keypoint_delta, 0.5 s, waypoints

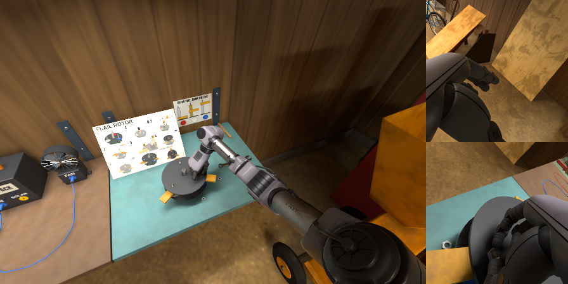R -62 730 501, 0 100 0, -73 0 -69, 6, tips 16 31 109, 22 60 110, 5 44 74, -11 40 66, -27 38 59. L -563 333 -273, -82 57 3, 3 0 100, 96, tips 15 12 123, 26 -105 124, 5 -106 125, -16 -106 122, -40 -102 103. Base. Head -58 45. Camera 854, 0 71 71, 100 0 0

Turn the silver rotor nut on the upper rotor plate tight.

R498500500498499495506500505t501507497i499492496m500500497r500500497l500500497 L500500500t500500500i500500500m500500500 B500500500
